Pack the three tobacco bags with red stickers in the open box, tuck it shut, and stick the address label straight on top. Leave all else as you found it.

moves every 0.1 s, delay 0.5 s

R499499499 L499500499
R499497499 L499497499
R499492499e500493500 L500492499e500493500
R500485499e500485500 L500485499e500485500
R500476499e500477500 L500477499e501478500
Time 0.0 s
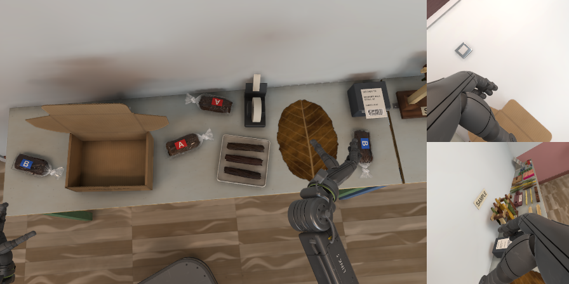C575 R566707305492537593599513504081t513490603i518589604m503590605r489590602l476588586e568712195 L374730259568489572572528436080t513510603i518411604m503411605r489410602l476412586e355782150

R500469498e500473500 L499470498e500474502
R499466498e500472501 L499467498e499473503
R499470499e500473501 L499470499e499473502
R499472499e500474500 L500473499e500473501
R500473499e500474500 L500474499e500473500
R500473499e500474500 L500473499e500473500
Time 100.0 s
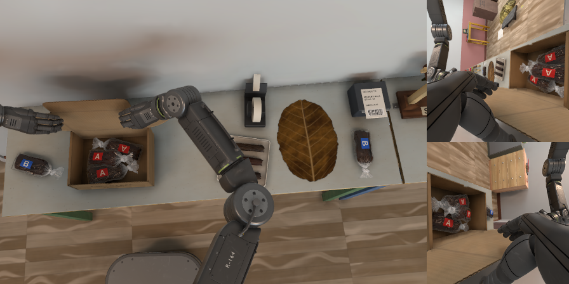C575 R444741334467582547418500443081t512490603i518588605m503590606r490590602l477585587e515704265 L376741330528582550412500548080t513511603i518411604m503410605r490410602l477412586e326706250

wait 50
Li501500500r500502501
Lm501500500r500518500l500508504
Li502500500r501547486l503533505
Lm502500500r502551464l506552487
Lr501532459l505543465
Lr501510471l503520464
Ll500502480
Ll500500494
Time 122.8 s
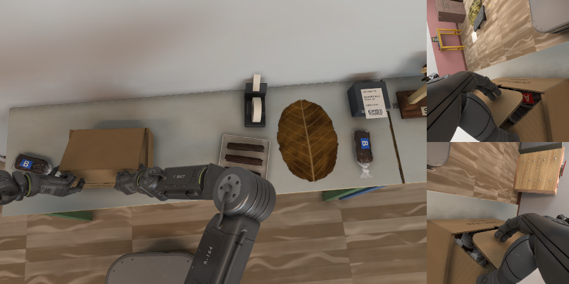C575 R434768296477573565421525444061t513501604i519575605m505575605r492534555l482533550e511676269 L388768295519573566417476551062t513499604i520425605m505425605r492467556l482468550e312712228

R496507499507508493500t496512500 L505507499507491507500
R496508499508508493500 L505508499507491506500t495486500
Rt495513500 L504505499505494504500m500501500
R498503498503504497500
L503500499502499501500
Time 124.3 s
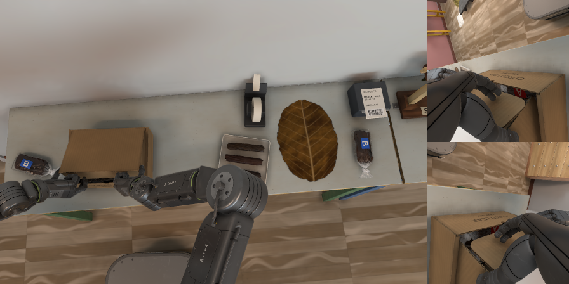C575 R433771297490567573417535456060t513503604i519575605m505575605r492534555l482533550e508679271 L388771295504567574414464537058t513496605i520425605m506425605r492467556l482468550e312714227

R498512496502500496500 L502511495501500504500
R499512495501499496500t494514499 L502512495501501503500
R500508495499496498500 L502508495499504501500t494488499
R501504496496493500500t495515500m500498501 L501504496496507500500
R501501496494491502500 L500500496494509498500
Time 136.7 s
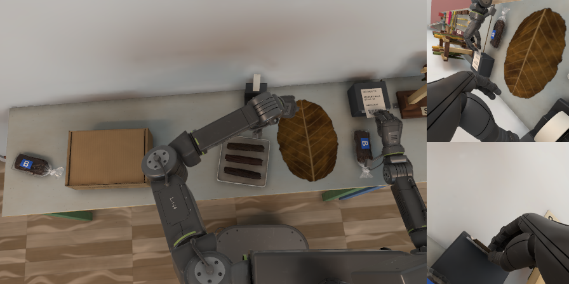C575 R631788351492557582495418556000t513536603i521544604m506545606r492534553l483533548e640752235 L544762348484586549402479504063t513499605i520423606m506423606r492467555l482468550e466721290

R498473517
R498470519
R498467518t505529482i496482490r500501499l500501499
R498465518
R498463517t505527483m497479485
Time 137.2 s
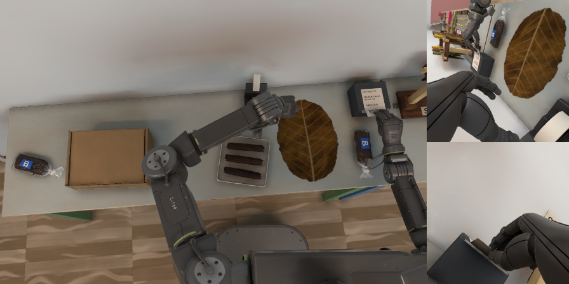C575 R631785352492557582495418557000t513537603i519544604m506544605r492533549l482533545e640752235 L544762347484586549402479504063t513499605i520423606m506423606r492467555l482468550e466721290

R495458515
R489453511i496481489r499501499l500501499
R477451505
R463452498501499500500
R450460491501498500500
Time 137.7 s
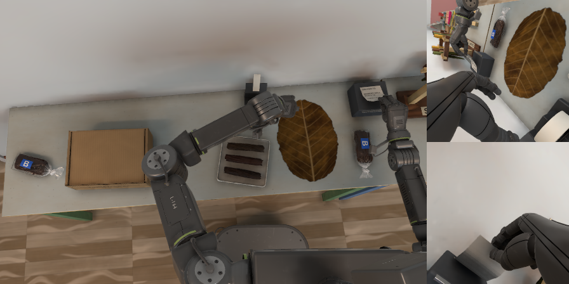C575 R630773360492558581494418557000t513539602i519545605m506544606r492534548l482534543e640751239 L544762348484586549402479504063t513499605i520423606m506423606r492467555l482468550e466721290

R440472487
R434483484500498500500
R432490483500497500500t505526484r500501500
R431493482
R431495482501497500500
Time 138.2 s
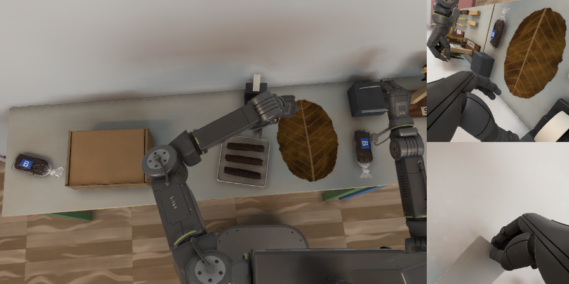C575 R619754362491557581494418557000t513539602i520545605m506544606r491535547l482535543e632755240 L544762348484586548402479504063t513499605i520423606m506423606r492467555l482468550e466721290

R433496483
R438496484500497500500
R452497487e464500492
R471497492e482499496
R487499496
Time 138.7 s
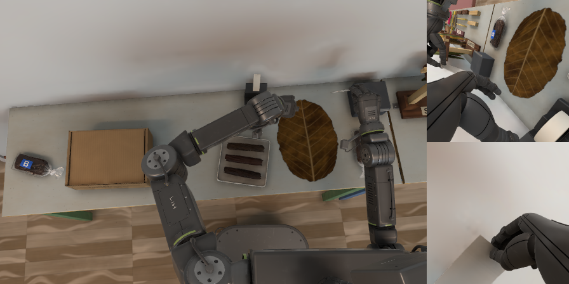C575 R592750355489558581492418557000t513539602i520545605m506544606r491536547l482535543e608762235 L544762348484586548402479504063t513499605i520423606m506423606r492467555l482468550e466721290

hold
hold
hold
hold
Rt505525485i495480489m497478484
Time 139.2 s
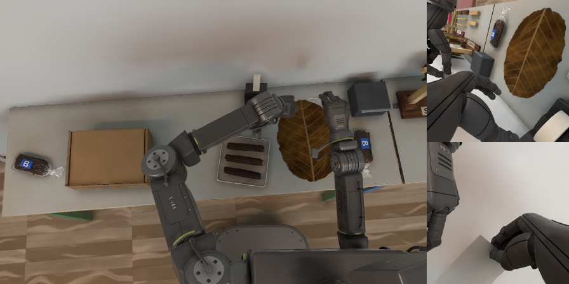C575 R574748350487558581491418557000t513539602i520545605m506544606r491536547l482535543e594763231 L543762348484586549402479504063t513499605i520423606m506423606r492467555l482468550e466721290

R501500499
hold
hold
hold
hold
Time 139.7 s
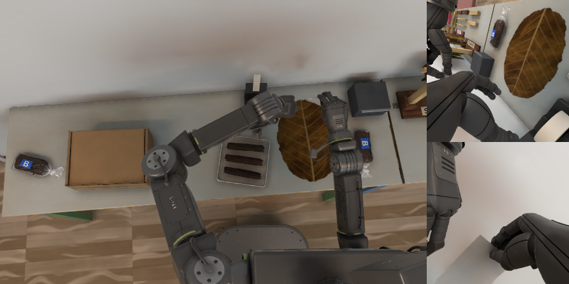C575 R574749350487558581490418557000t513539602i520545605m506544606r491536547l482535543e594763231 L543762348484586549402479504063t513499605i520423606m506423606r492467555l482468550e466721290

B499503500
B498509499
B497515498
B496521498
B494527498
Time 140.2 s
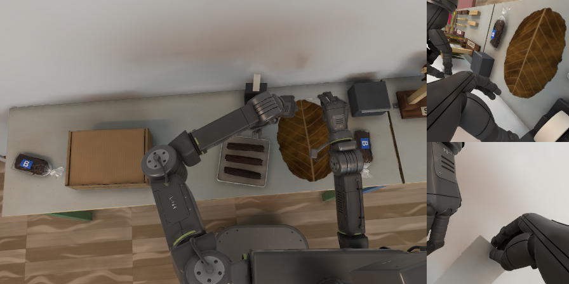C575 R574749350487558581491418557000t513538602i520545605m506544606r491536547l482535543e595763230 L543762348484586549402479504063t513499605i520423606m506423606r492467555l482468550e466721290

B493533497
B492539496
B491544496
Rt505525486i495480488 B490548495
B489553495
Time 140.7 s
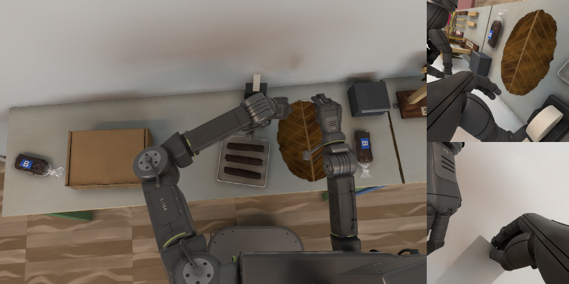C575 R566749347487558581491418557000t513538602i520545605m506544606r491536547l482535543e586763228 L536762346484586549402479505063t513499605i520423606m506423606r492467555l482468550e457721289

B489557495
B488561494
B487564494
B486566494
B486568494
